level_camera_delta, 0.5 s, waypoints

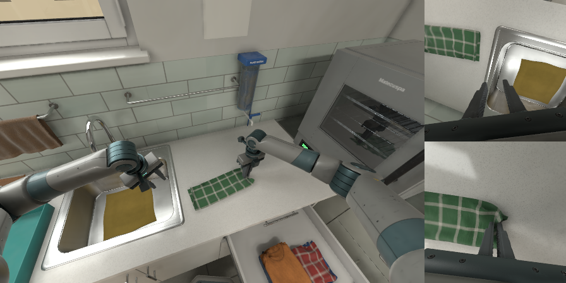R 179 745 493, -4 100 -2, 90 4 44, 8. L -224 598 363, 8 96 28, -73 25 -63, 39. Base. Head 3 45. Camera 1669, 0 71 71, 100 0 0

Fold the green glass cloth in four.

R489460494501501497499 L478508493501498501500 B500500500
